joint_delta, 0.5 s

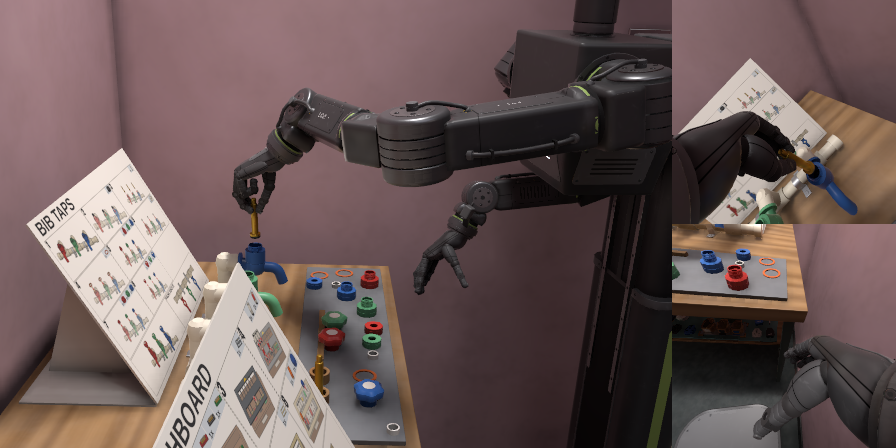R joints -54 2 10 136 24 -55 30, 207 -198 -25, -3 54 -84, 84 -44 -31, 81, tips 13 -10 103, 18 89 104, 3 90 105, -11 90 102, -24 88 86. L joints 81 9 -89 81 47 -67 66, 585 -88 186, 3 -5 -100, -96 26 -4, 3, tips 12 -31 104, 19 -49 106, 5 -45 105, -9 -36 47, -18 -35 43. Torso joints 759. Camera 573 1100 570, -10 -94 -33, -99 10 3

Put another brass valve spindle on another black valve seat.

R500500500499500501500500 L472491478485461519514497t502489496i498510496m500501500r500500500l500500500
